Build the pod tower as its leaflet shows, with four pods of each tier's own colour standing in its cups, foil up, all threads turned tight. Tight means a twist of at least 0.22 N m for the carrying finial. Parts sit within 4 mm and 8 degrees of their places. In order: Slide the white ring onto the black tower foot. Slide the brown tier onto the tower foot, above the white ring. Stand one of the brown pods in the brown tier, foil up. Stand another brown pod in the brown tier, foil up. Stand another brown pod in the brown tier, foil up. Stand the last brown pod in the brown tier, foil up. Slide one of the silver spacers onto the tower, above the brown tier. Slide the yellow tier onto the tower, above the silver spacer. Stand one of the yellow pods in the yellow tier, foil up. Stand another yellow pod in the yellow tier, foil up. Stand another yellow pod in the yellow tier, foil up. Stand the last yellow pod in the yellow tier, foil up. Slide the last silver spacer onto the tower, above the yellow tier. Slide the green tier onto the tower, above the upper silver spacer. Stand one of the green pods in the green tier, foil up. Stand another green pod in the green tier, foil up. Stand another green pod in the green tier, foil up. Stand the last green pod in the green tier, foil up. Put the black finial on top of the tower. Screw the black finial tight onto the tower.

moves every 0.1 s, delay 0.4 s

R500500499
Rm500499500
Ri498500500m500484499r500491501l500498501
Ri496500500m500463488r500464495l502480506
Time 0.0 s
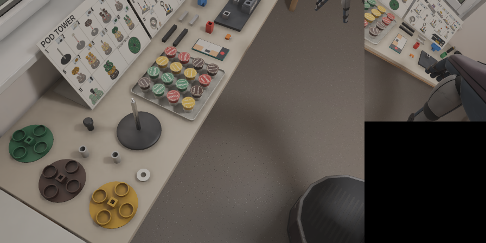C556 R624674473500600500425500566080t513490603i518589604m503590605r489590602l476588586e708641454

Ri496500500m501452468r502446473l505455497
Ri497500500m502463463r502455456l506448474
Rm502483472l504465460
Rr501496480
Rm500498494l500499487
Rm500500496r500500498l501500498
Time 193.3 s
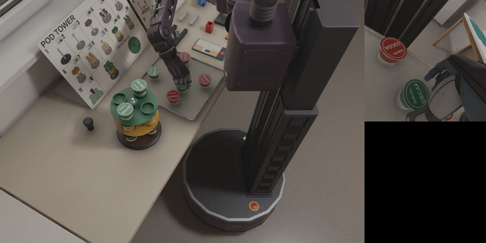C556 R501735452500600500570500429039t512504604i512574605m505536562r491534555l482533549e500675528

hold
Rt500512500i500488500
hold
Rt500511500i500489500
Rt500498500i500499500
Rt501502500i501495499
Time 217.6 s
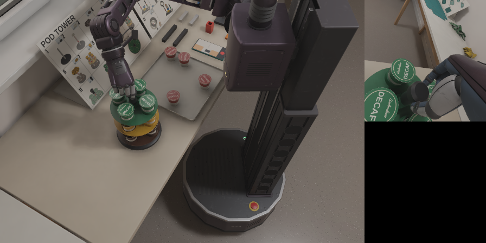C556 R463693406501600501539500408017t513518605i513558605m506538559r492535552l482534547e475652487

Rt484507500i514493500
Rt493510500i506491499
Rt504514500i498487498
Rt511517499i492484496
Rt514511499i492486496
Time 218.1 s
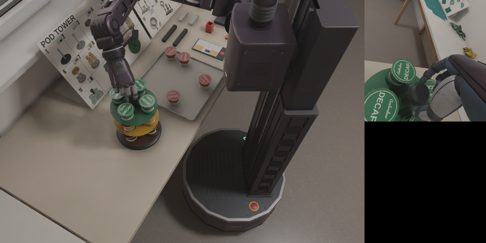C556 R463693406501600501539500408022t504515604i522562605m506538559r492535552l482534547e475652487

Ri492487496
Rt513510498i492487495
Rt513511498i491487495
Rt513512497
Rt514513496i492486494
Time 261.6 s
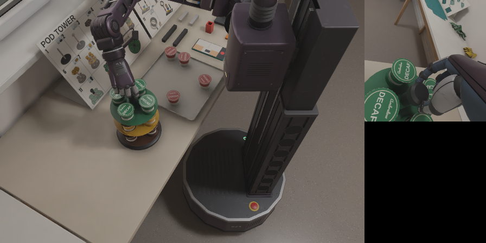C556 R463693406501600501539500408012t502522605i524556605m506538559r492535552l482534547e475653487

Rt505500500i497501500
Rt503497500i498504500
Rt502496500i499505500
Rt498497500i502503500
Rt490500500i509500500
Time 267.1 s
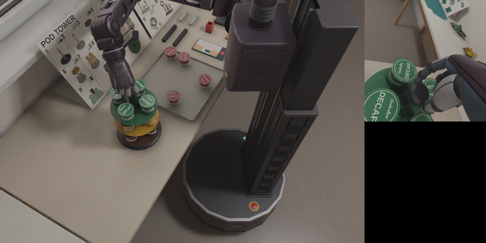C556 R463693406501600501539500408008t499525605i527554605m506538559r492535552l482534547e475653487

Rt513515495i493485494
Rt512516495i495485495
Rt511517495
Rt505500500i497501500
Rt503498500i498504500
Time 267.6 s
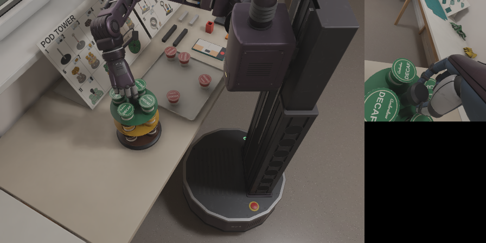C556 R463693406501600501539500408015t505520605i520557605m506538559r492535552l482534547e474653487

Rt502496500i498505500
Rt499497500i501504500
Rt492499500i508501500
Rt485503500i514497500
Rt483507500i515493500
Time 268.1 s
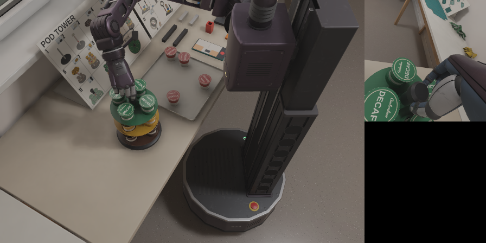C556 R463694406501600501539500408019t513516605i513560605m506538559r492535552l482534547e475653487

Rt489508500i510492500
Rt500512500i501489499
Rt509516499i494485497
Rt512517498i491484495
Rt513510499i491487496
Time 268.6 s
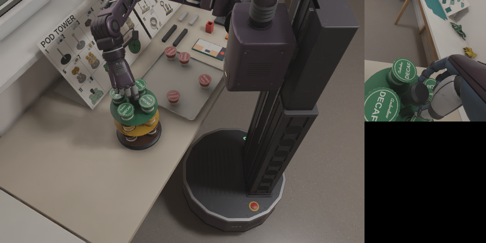C556 R463693406501600501539500408020t501516605i525560605m506538559r492535552l482534547e475653487

Rt513510498i491487495
Rt514510498
Rt514512497i493486494
Rt513513496i493486494
Rt513514495i492486494
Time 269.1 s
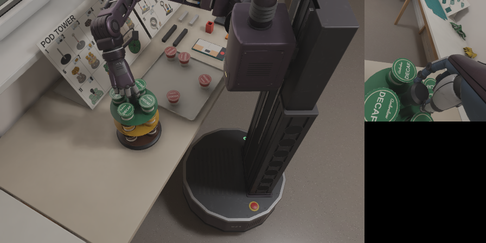C556 R463693406501600501539500408008t499525605i527554605m506538559r492535552l482534547e475653487

Rt513516495
Ri496484495
Rt509518495i499484496
Rt503499499i498502500
Rt502496499i499505500
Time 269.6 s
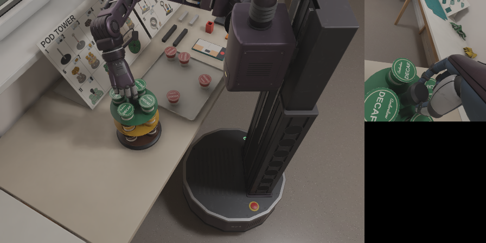C556 R463694406501600501539500408015t507519605i519557605m506538559r492535552l482534547e474653487

Rt501496500
Rt495498500i505503500
Rt487501500i512499500
Rt483505500i516495500
Rt486508500i513492500
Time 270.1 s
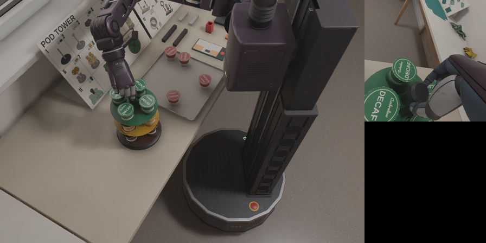C556 R463694406501600501539500408020t514516604i512560605m506538559r492535552l482534547e475653487

R501500499t496510500i505490499
Rt506514499i496487497
Rt511517498i491484495
Rt513511499i491486496
Ri492487496
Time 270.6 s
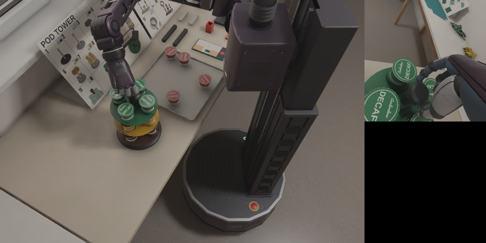C556 R463693406501600501539500408018t498517605i528559605m506538559r492535552l482534547e475653487

Rt513510498i492487495
Rt513511498i492486495
Rt514512497i492486495
Rt514513496i492486494
Rt514515495i493485494
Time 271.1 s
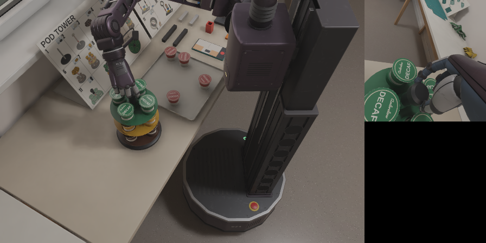C556 R463693406501600501539500408009t500524605i527555605m506538559r492535552l482534547e475653487

Ri494485495
Rt511517495
Rt505500500i497501500
Rt504497500i499504500
Rt503496500i499505500
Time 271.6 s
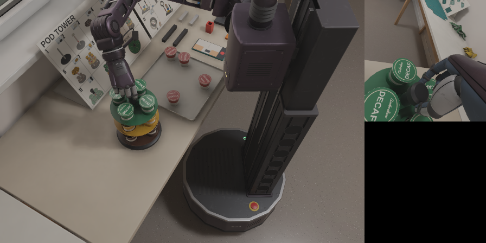C556 R463694406501600501539500408016t507519605i518558605m506538559r492535552l482534547e474653487

Rt498497500i502503500
Rt490500500i509500500
Rt484504500i515496500
Rt484507500i516493500
Rt491509500i508492500
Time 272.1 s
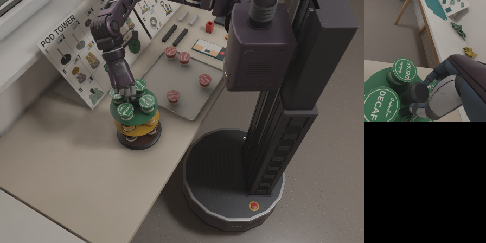C556 R463694406501600501539500408021t514515605i512561605m506538559r492535552l482534547e475653487

Rt502512499i499489498
Rt510516498i492485496
Rt512516498i491484495
Rt513510499i492486496
hold
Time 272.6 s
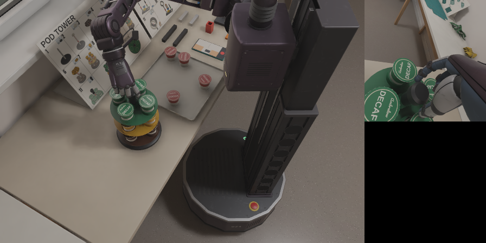C556 R463694406501600501539500408015t496519605i529557605m506538559r492535552l482534547e475653487

Rt514510498i492487495
Rt514511497i491486494
Rt515512496i491486494
Rt515513496i492486495
Ri494485495
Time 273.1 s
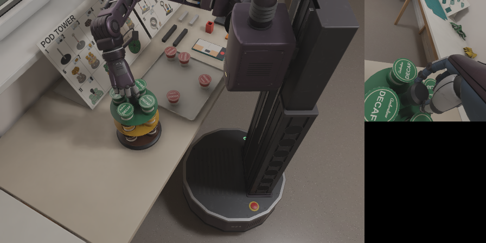C556 R463694406501600501539500408009t500524605i527555605m506538559r492535552l482534547e475653487

Rt513516495
Ri498484495
Rt507511497i499490497
Rt506501499i498500499
Rt506495500i498506500
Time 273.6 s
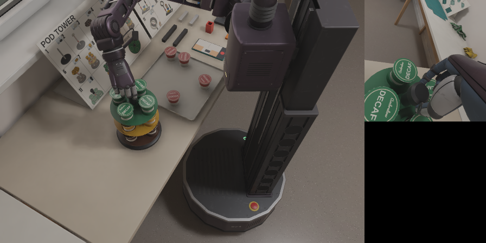C556 R463694406501600501540500408015t506519604i517557605m506538559r492535552l482534547e474653487

hold
hold
Rt500498500i500501500
Ri501500500
Rt500501500i500501500
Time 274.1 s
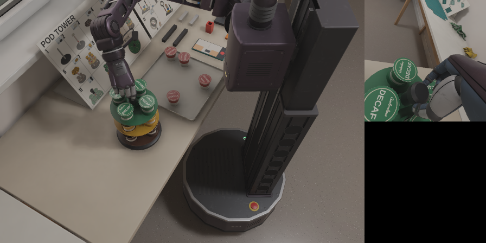C556 R463694406501600501540500408019t511517604i513560605m506538559r492535552l482534547e475653487

Rt499501500i500501500m500499502r500500501l500500501
Ri500501500m500499503r500499503
hold
Rt500511500i501489500r500499503l500499503
R501500499l500499502
Rt500505500i501489500r500500501
Rt501506499i501495499
Rt502518495i503483494m500500498r500500498l500501498
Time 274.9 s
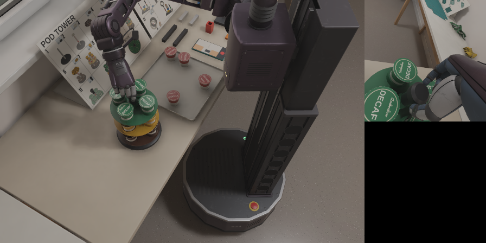C556 R463693406501600501539500408023t513514604i512564605m506537562r492534554l482534548e475653487

Rt503530489i504473488m500500497l501500498
R501500499500503500500t503532488i504471487r500500497
R502500499500508500500t503533487i503470486m500500497l501501498
R503499500500513500500m500500497r500500498l501500498
R503500499500515500500t505532487r500500498
R502500499500515500500m500500497r500500498l500500498e504489507
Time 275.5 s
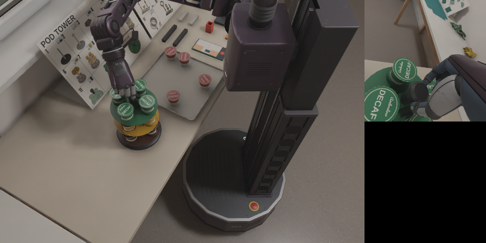C556 R463694406501600501539500408016t513519604i516558605m506537560r492533554l482533548e475653487

R501499499500515500500
R501499499500515500500t511532488m500500498r500500498l500500498
R501499499500515500500m500500498r500500498l500500498
R501500499500515500500t513532487
R501499498500515500500
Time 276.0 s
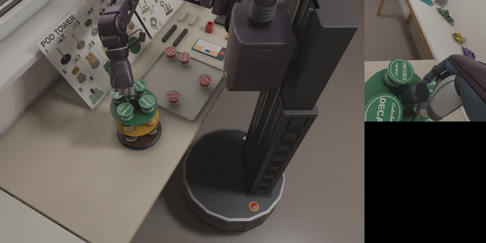C556 R463694406501600501518500402015t508519604i515557605m506537556r492533551l483533545e476650491

R501499498500513500500t514533487m500501499r500501499l500501500
R501499498500510500500
R502499498500507500500t515533487i502471487l500501500e503490500
R502499498500506500500
R501500498500505500500t516534486r500501499l500501499
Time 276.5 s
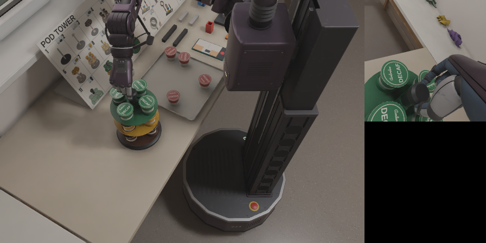C556 R463694406502600500493500400015t507519604i516557605m506537553r492533549l482533543e478644493

R501500498500505501500
R501499498500505501500
R501499498500506500500t515534486i503472488r499501499
R501499498500506500500
R502500498500506500500
